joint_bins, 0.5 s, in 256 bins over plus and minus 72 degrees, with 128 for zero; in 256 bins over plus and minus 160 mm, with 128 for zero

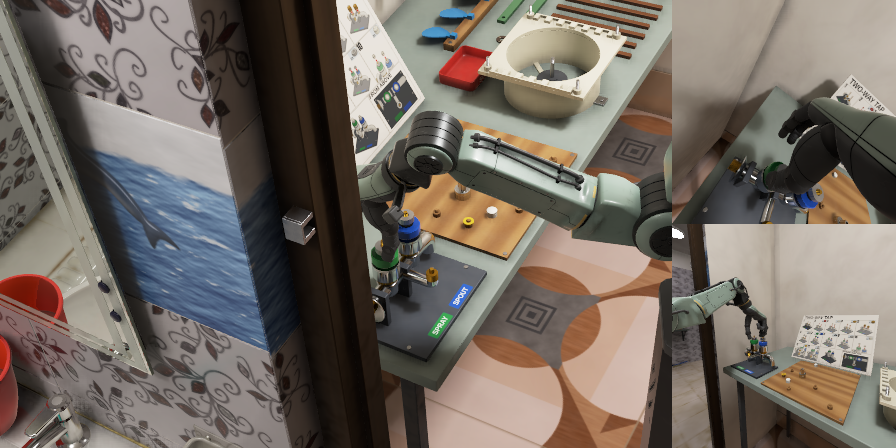R joints -90 10 108 -15 -84 21, 115 546 148, 1 0 -100, 41 91 0, 62, tips 20 15 149, 31 96 150, 8 96 150, -13 48 80. Torso joints 789. Camera -1084 283 1347, 71 18 -68, 15 -98 -10

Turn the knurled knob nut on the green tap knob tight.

135 126 131 132 129 121 132 127 127 128 128 128 128 128 128 128 128 128 128 128
